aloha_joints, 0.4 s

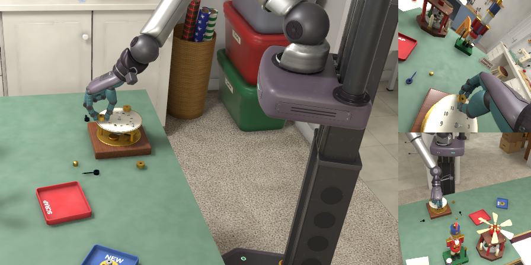R joints 37 69 44 105 43 -28 -83, 577 14 98, 0 -1 -100, 99 13 0, 14, tips 14 29 125, 23 59 125, 6 58 125, -10 43 56, -22 42 51. Torso joints 842. Base. Camera 260 1416 977, 2 -84 -54, -99 -9 11
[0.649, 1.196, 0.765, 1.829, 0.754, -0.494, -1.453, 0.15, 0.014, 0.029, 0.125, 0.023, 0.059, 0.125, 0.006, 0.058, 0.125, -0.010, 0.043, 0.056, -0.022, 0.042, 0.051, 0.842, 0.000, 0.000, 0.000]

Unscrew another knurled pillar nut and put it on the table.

[0.545, 1.157, 0.499, 1.517, 0.415, 0.493, -1.862, 0.00, 0.017, 0.047, 0.119, 0.022, 0.050, 0.122, 0.006, 0.055, 0.123, -0.010, 0.042, 0.056, -0.021, 0.041, 0.051, 0.843, 0.000, 0.000, 0.000]
